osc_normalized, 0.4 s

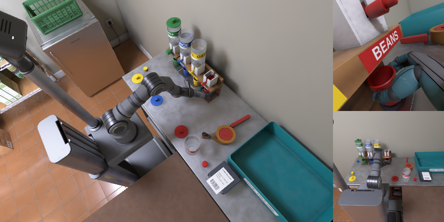R 634 -52 54, 91 10 -41, 10 -99 0, 48, tips 13 7 105, 18 67 105, 3 68 105. Base. Camera 133 -492 1082, 17 42 -89, 81 -58 -12

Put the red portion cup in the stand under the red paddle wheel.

[0.000, -0.002, -0.039, 0.000, 0.000, 0.000, 0.18, 0.000, 0.000, 0.000, 0.000, 0.000, 0.000, 0.000, 0.000, 0.000, 0.000, 0.000, 0.000]
